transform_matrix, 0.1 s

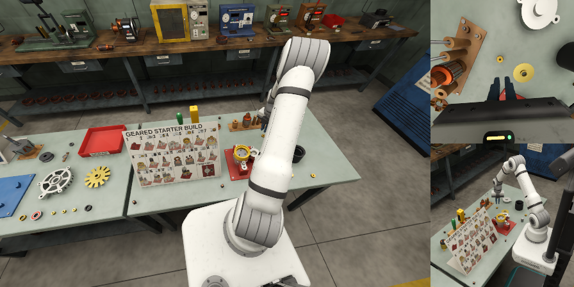R 521 -303 97, 0 0 -100, -88 -48 0, 10. Base. Head -15 53. Camera -5 130 782, 58 -15 -80, -26 -97 0
matrix: 0.477 -0.879 -0.004 0.521 -0.879 -0.477 0.005 -0.303 -0.006 0.002 -1.000 0.097; gripper: 0.010
base: 0.000 0.000 0.000
head: -0.261 0.926

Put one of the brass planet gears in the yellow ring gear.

matrix: 0.487 -0.873 0.006 0.539 -0.873 -0.487 -0.004 -0.328 0.006 -0.003 -1.000 0.068
head: -0.259 0.925
